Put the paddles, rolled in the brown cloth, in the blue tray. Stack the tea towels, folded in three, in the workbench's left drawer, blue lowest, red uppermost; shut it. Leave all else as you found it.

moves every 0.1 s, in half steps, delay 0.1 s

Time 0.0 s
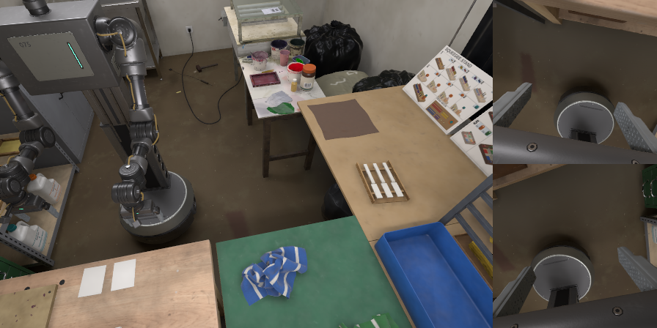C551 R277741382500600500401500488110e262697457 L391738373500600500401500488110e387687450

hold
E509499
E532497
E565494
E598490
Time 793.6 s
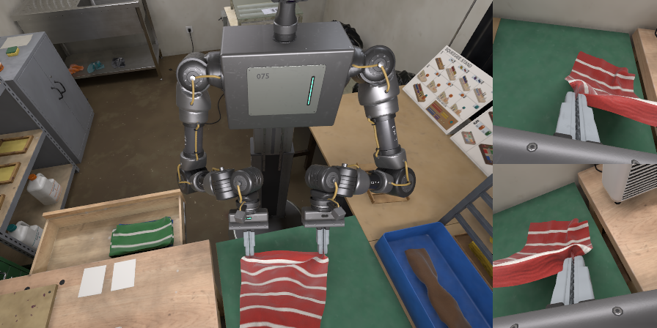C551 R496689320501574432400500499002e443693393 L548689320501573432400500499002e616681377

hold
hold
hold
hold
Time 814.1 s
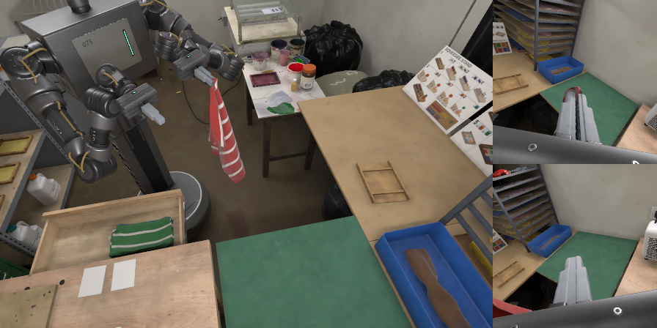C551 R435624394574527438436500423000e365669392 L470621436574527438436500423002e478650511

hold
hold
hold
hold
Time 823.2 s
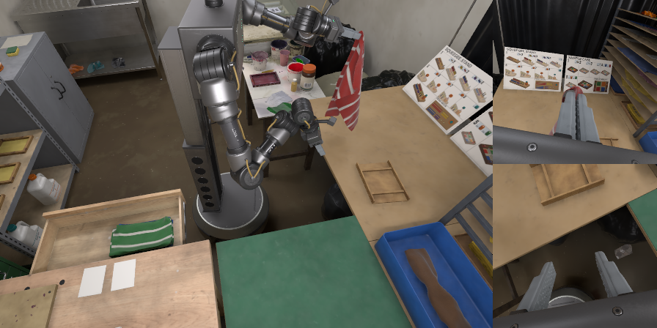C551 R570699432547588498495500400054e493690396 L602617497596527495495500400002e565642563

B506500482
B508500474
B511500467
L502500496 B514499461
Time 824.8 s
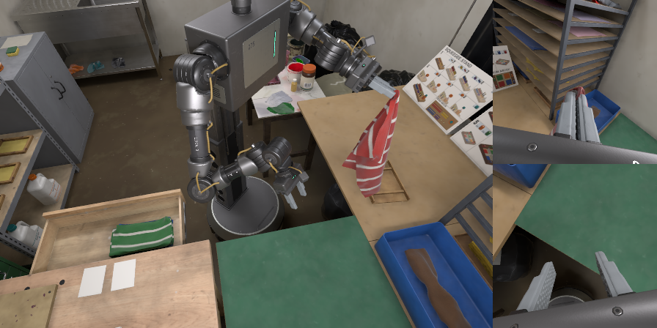C551 R537699367537588470437500422054e453691384 L600616402575527439437500422002e610643477

R499500499 B529497416
B529497417
B529497419
B528498422
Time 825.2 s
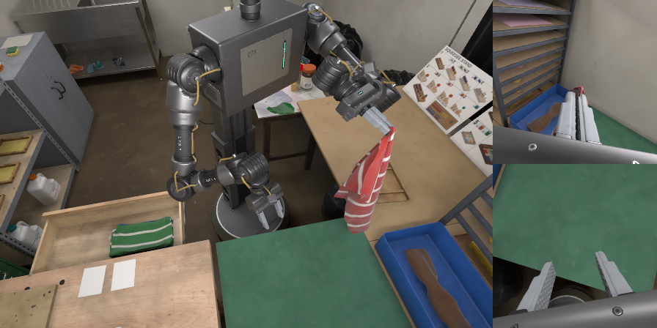C551 R512699349528588461419500441054e436690386 L583616365556527422419500441002e612643435

B527498423
B526498424
B525498426
B524498432
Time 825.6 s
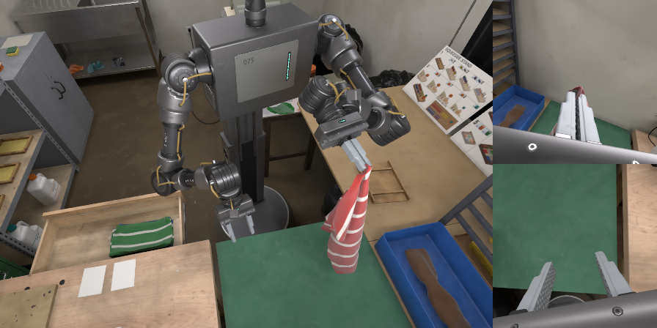C551 R487699338518588456408500462054e421690392 L559616337536527411407500462002e604643398

B523498435
B520498441
B518498447
R502498502 B517498452
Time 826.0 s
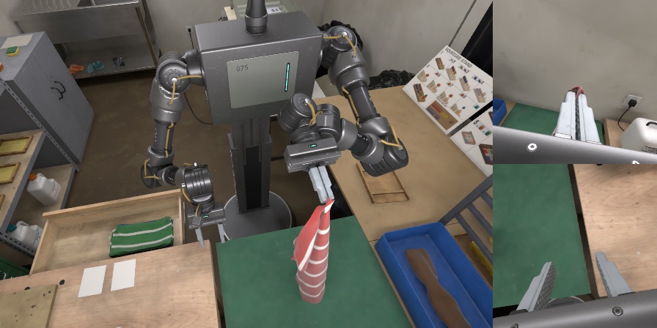C551 R461699333508588453401500483054e408690401 L532616316516527405401500483002e587643364

B515498459
B513499463
R502500500 L502500500 B510499471
B508499476
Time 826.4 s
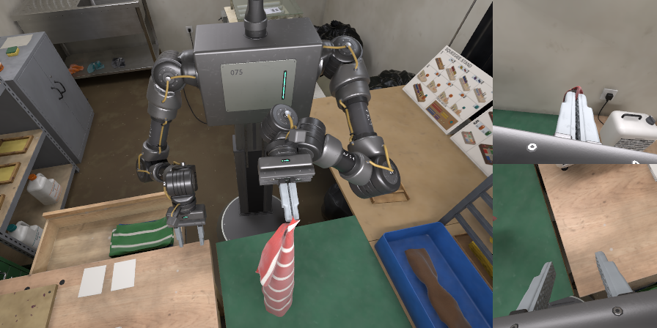C551 R447699332503588452400500495054e403690406 L515616308504527404400500495002e577643349

L504498504 B505499482
R502498502 L504498504 B503499489
hold
hold
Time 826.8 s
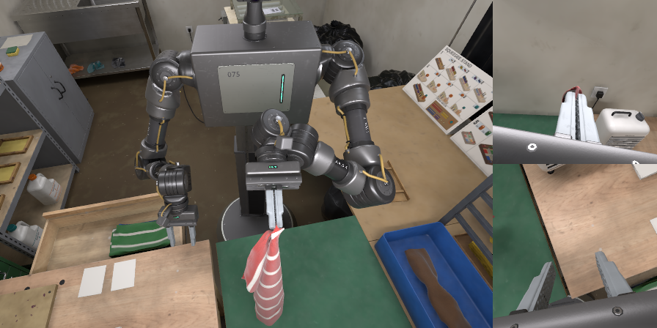C551 R442699333501588452400500499054e402690408 L509616305500527404400500500002e574643345

hold
hold
R500500500
hold
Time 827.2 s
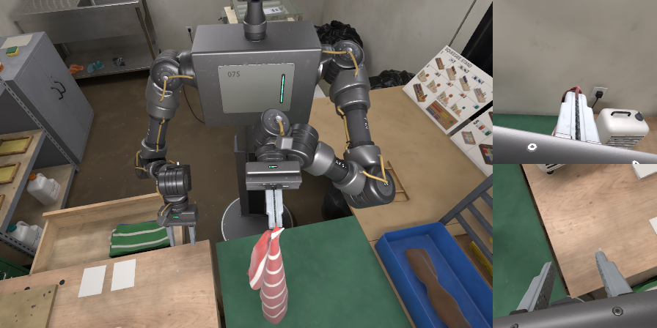C551 R442699333500588452400500499054e402690408 L510616306500527404400500500002e573643345

hold
hold
B500500500
hold
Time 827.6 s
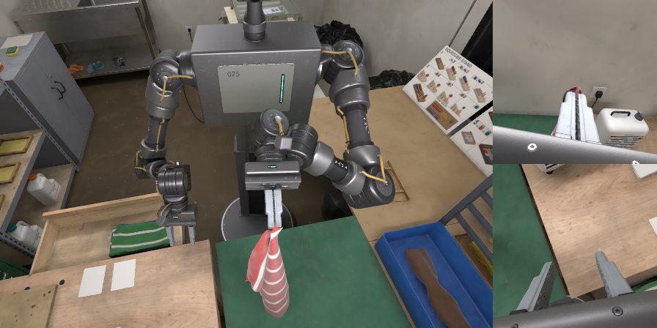C551 R442699333500588452400500499054e402690408 L509616306500527404400500500002e573643345

hold
hold
hold
hold
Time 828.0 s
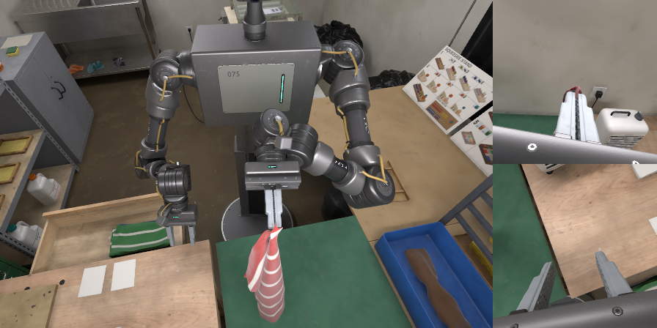C551 R442699333500588452400500499054e402690408 L509616306500527404400500500002e573643345

hold
hold
hold
hold
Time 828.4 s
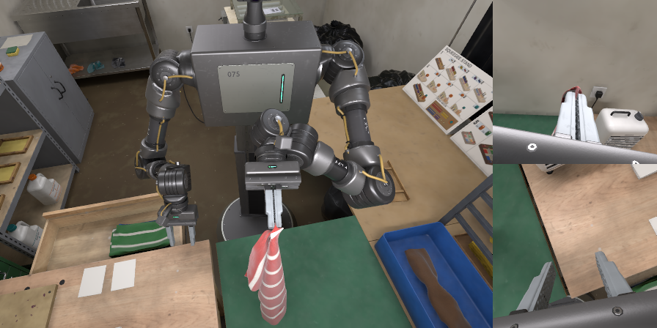C551 R442699333500588452400500499054e402690408 L509616306500527404400500500002e573643345

hold
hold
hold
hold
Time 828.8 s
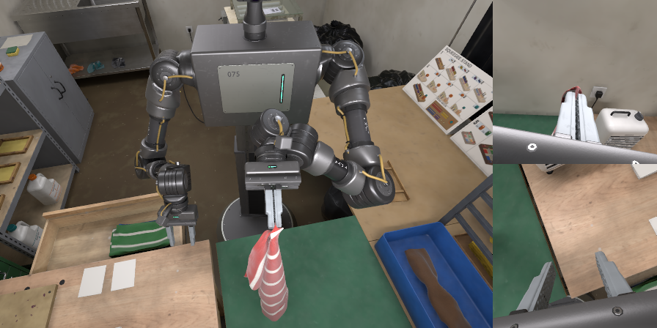C551 R442699333500588452400500499054e402690408 L509616306500527404400500500002e573643345

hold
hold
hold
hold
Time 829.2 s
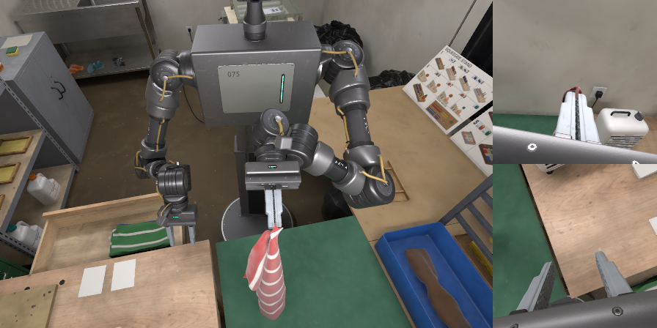C551 R442699333500588452400500499054e402690408 L509616306500527404400500500002e573643345

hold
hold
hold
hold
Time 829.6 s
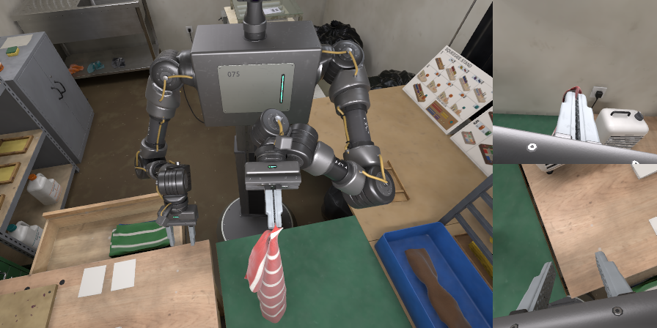C551 R442699333500588452400500499054e402690408 L509616306500527404400500500002e573643345

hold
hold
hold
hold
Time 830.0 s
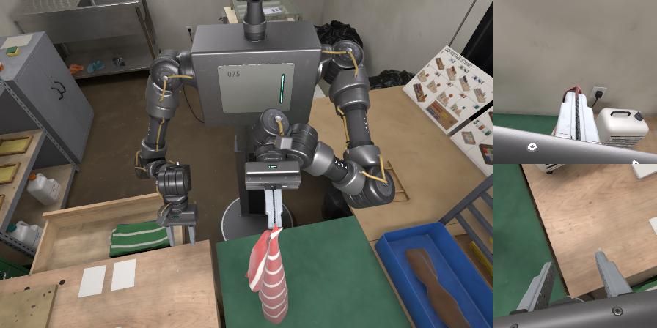C551 R442699333500588452400500499054e402690408 L509616306500527404400500500002e573643345

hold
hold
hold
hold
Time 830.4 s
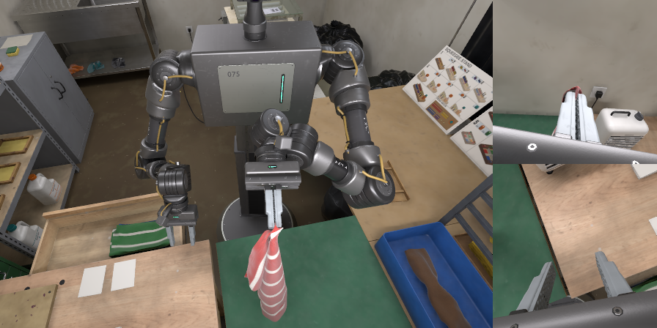C551 R442699333500588452400500499054e402690408 L509616306500527404400500500002e573643345

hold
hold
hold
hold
R508508502 L504508478502500500500
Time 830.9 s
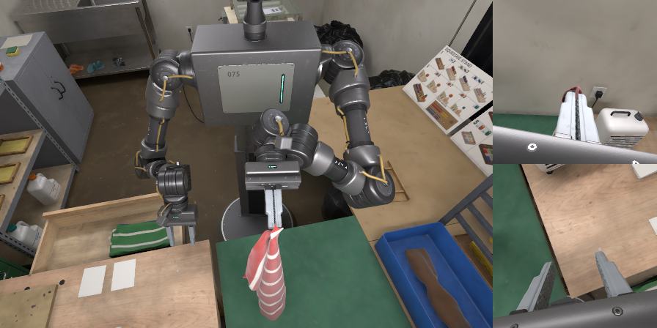C551 R442699333500588452400500499054e402690408 L509616306500527404400500500002e573643345

R516514504502498500500 L506514454
R520516504504498500500 L508518444502500500500
R522518502504498500500 L508518444502500500500
R522518504502498500500 L508518444504500500500
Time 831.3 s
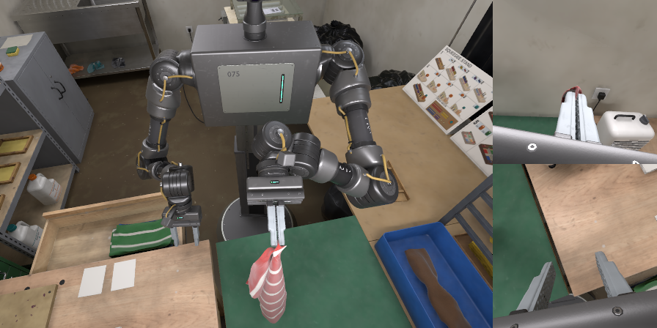C551 R446702334501589454400500498054e404691408 L511620294501529404400500499002e577644346

R520518506502498500500 L506516446
R518516506502498500500 L504516446502502500500
R518516504504496500500 L506518452504500500500
R520518504 L506534486508500500500
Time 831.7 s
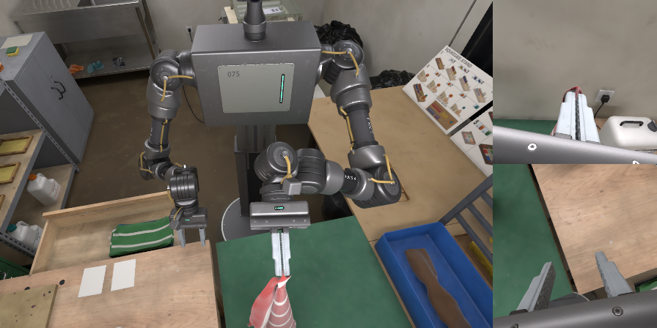C551 R450706335501589455400500497054e405692409 L512623284501531405400500499002e578644346

R522518504502498500500 L504550524510500500500
R520516506502498500500 L504556542512500500500
R520516506504498500500 L506556546512500500500
R520518506504498500500 L504556544514500500500
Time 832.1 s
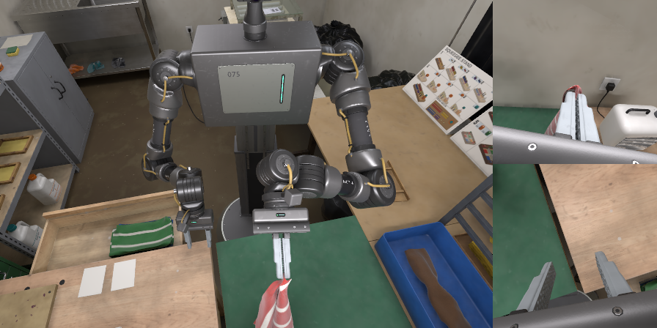C551 R455710336502591458400500495054e409693409 L513635290500540408400500500002e579653351

R520518504502498500500 L504556540514500500500
R518518504502498500500 L504558540514500500500
R518516504502498500500 L504556542512500500500
R520516506502498500500 L504558544514500500500
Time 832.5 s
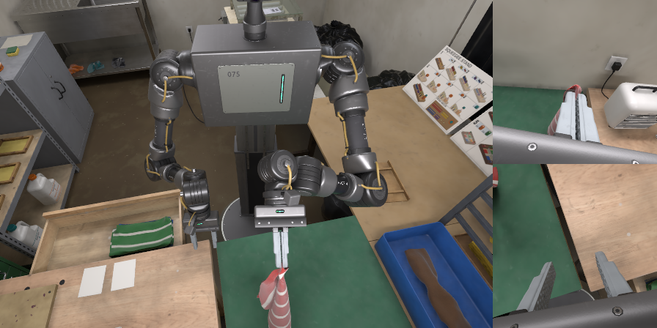C551 R459714336503591460400500493054e411694409 L514648299500549413400500500002e579662356

R520516506504496500500 L504556542514500500500
R520518504 L506554540514500500500
R520518504502498500500 L508548534512500500500
R520518504502498500500 L508548532514500500500
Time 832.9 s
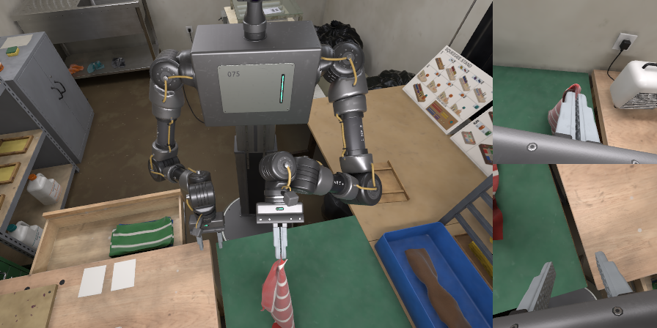C551 R462717337503592461400500492054e413695410 L515658306500556417400500500002e580668361

R520516504504498500500 L506548532514500500500
R520516504504498500500 L506548534512500500500
R520518504502498500500 L508548534512500500500
R520518506502498500500 L508548534514500500500
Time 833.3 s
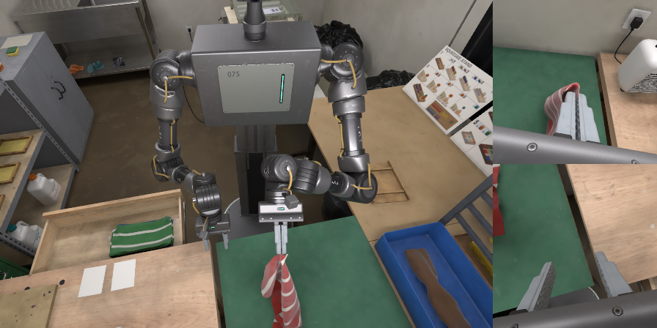C551 R467721338504593464401500490054e417696410 L516669314500564423400500500002e581674368

R520516506502498500500 L508548532514500500500
R520516504502498500500 L506548532514500500500
R516516504502498500500 L506544530512500500500
R510510502502498500500 L504526520
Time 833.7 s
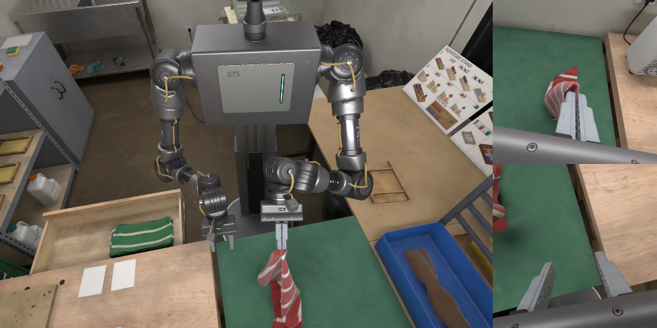C551 R471725339504594465401500488054e419697410 L518679321500572430400500500002e581681375

L502510508
L500500500502500500500
hold
hold
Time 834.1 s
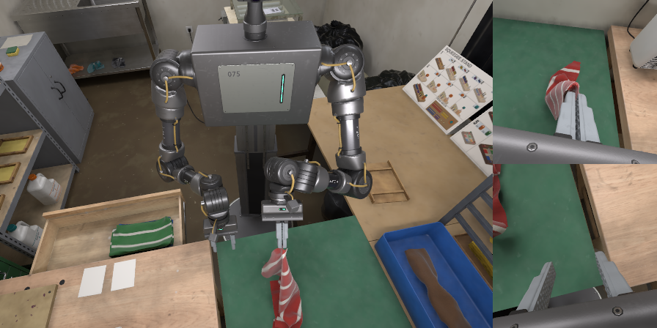C551 R472726339504594466401500488054e421697411 L518682322500574432400500500002e582682378

hold
hold
hold
hold
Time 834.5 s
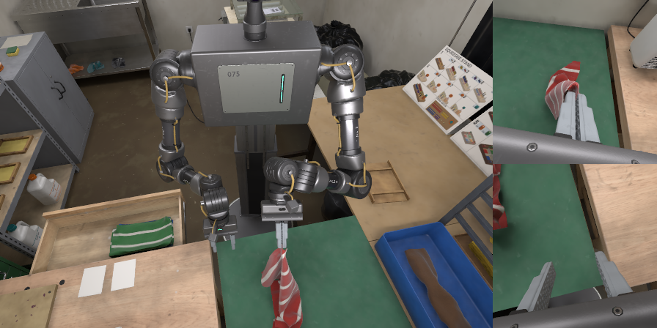C551 R472726339504594466401500488054e421697411 L518682322500573432400500500002e582682377

hold
hold
hold
hold
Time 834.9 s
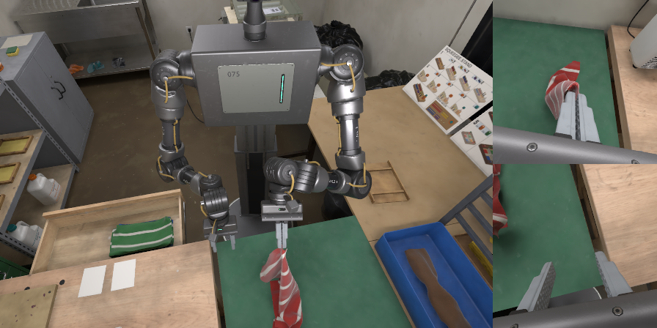C551 R472726339504594466401500488054e421697411 L518682322500573432400500500002e582682377

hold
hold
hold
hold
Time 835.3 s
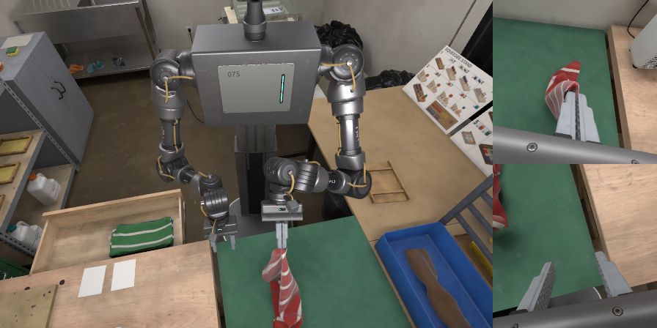C551 R472726339504594466401500488054e421697411 L518682322500573432400500500002e582682377

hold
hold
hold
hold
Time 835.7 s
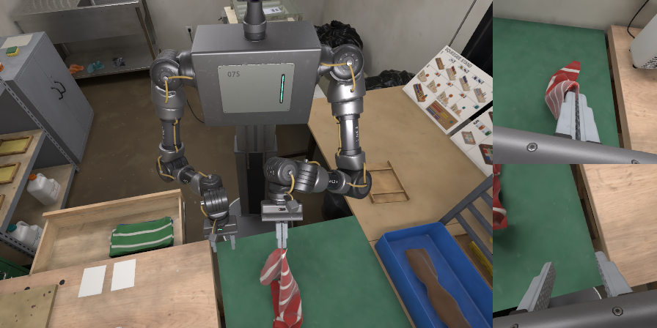C551 R472726339504594466401500488054e421697411 L518682322500573432400500500002e582682377

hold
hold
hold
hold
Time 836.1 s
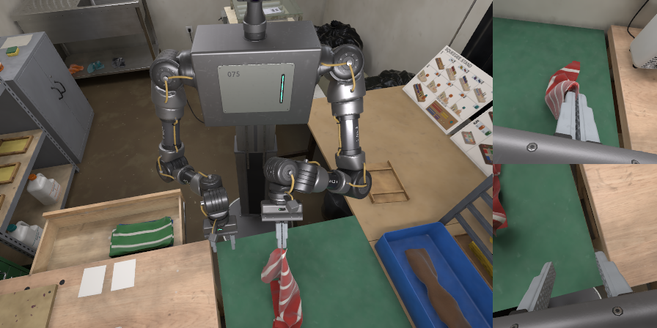C551 R472726339504594466401500488054e421697411 L518682322500573432400500500002e582682377

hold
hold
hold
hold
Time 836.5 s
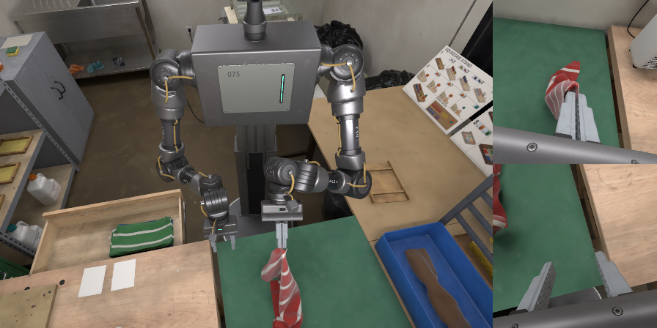C551 R472726339504594466401500488054e421697411 L518682322500573432400500500002e582682377

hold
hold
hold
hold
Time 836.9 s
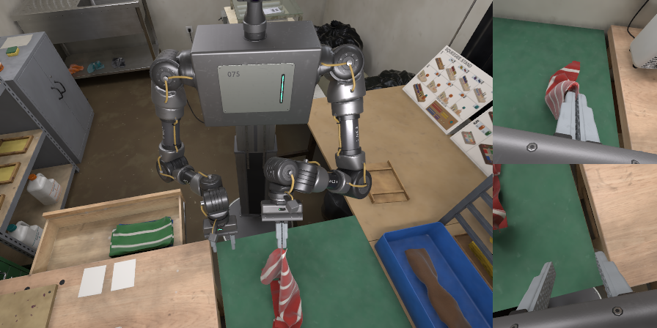C551 R472726339504594466401500488054e421697411 L518682322500573432400500500002e582682377

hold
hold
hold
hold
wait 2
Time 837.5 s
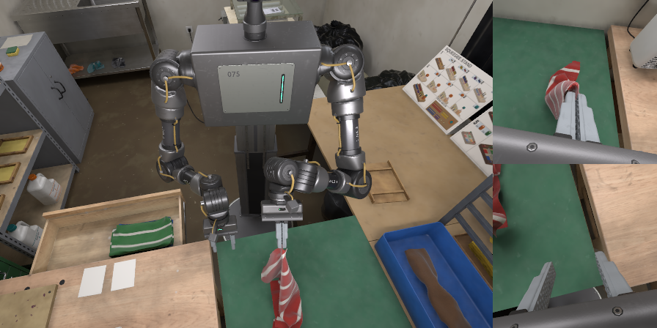C551 R472726339504594466401500488054e421697411 L518682322500573432400500500002e582682377

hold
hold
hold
L498516506504500500500
L496532510508502500500
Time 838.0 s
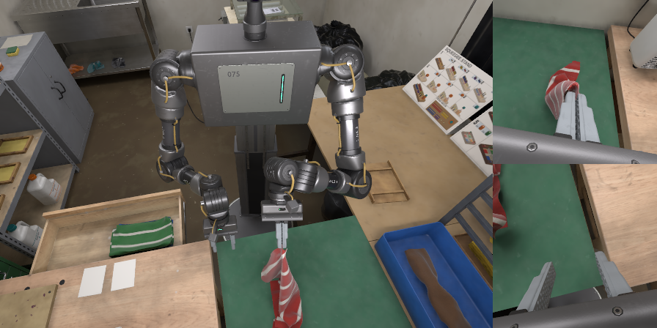C551 R472726339504594466401500488054e421697411 L518682322500574432400500500002e582683378

L494538512510504500500
L496538512512504500500
L496538512512502500500
L496538512512502500500
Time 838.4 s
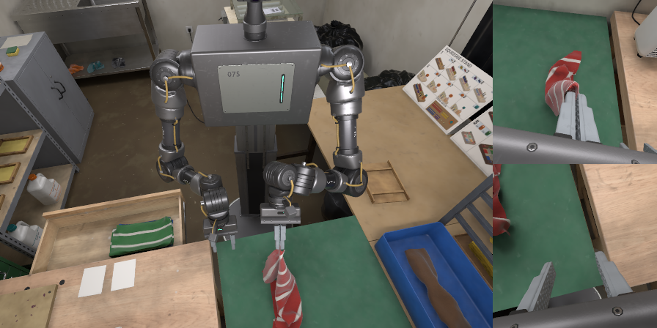C551 R472726339504594466401500488054e421697411 L517689325499578438400500502002e580686383

L510542512510502498500
L528544514510502498500
L536544516510504500500
L536546518510504500500
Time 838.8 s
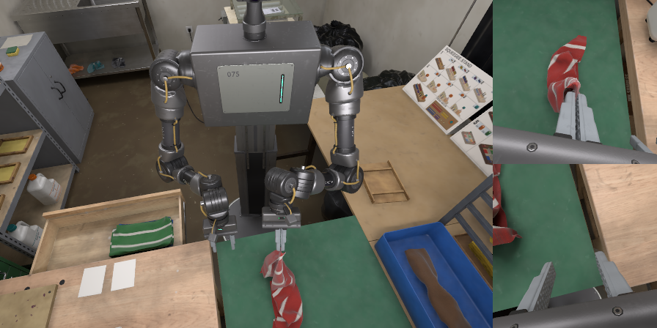C551 R472726339504594466401500488054e421697411 L521699328498584446400500503002e581691393

L536544516510502500500
L536544516510502500500
L534546516510502498500
L534546516510502498500
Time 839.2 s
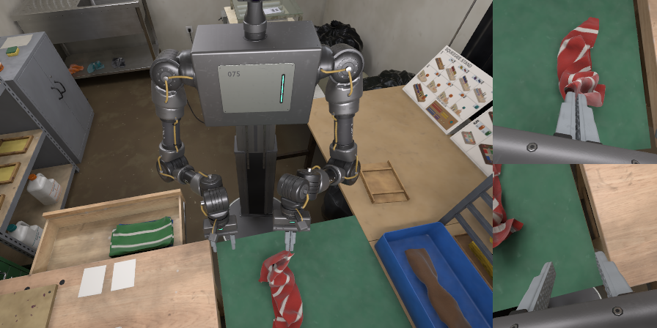C551 R472726339504594466401500488054e421697411 L528708331497587452400499506002e583695402

L536546516510502498500
L536544516510502500500
L534540514508502498500
L532538514508502498500
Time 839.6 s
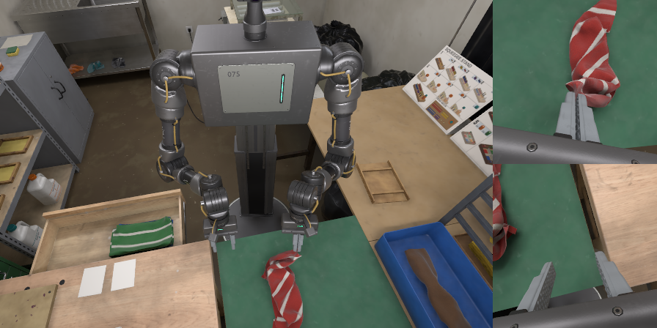C551 R472726339504594466401500488054e421697411 L535718334497591459400500507002e582698412

L534536512508502498500
L534536512508502500500
L532536512506502498500
L532536512506502498500
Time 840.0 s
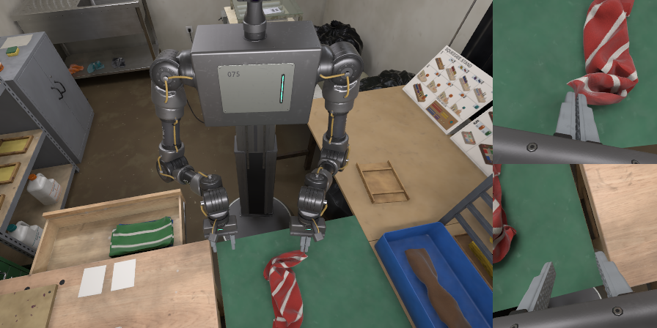C551 R472726339504594466401500488054e421697411 L543726337497593464400500509002e579700421

L534534510508502498500
L532534512508502500500
L532536512506502498500
L532536512506502498500
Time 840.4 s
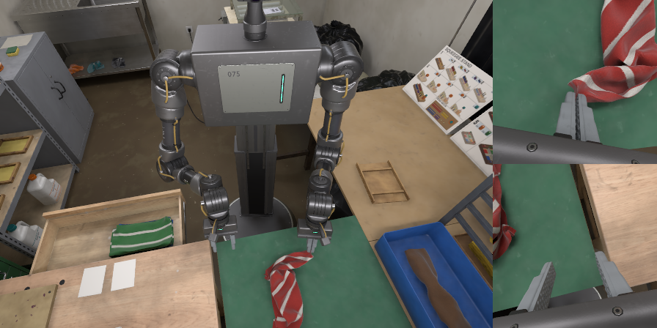C551 R472726339504594466401500488054e421697411 L550735340496595470401500511002e573701429

L536536512508502498500
L532534512508502500500
L520522508
hold
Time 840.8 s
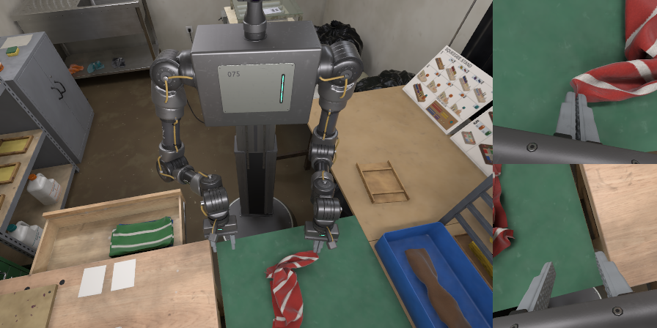C551 R472726339504594466401500488054e421697411 L557742342497597475401500513002e569701432

hold
hold
hold
hold
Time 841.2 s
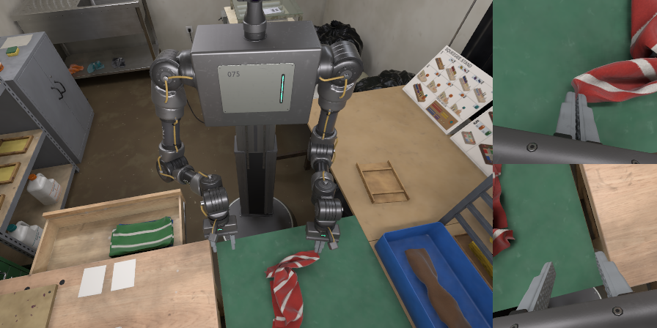C551 R472726339504594466401500488054e421697411 L558743343497597475401500512002e569701432

L500498498
hold
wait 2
L518502494
L536504488502502500500
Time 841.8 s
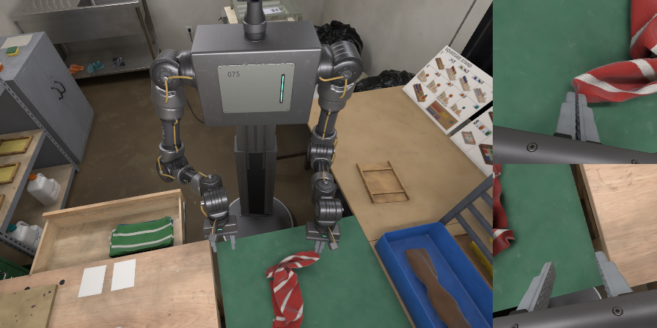C551 R472726339504594466401500488054e421697411 L558743342497597475401500512002e569701432

L542506486
L544508486502502498500
L544508486502502498500
L544506484502502498500
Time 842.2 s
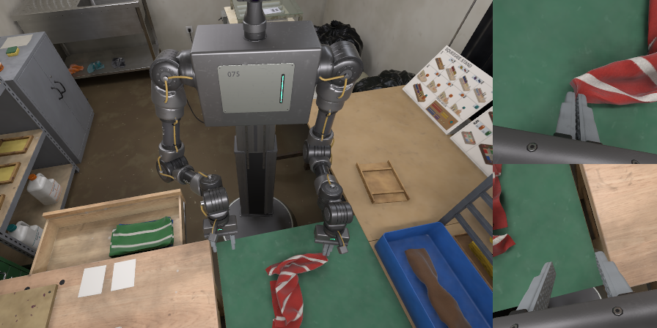C551 R472726339504594466401500488054e421697411 L567744339497597477401500514002e564701428

L544506486
L542506486502502500500
L542506486502502500500
L542504486502502498500
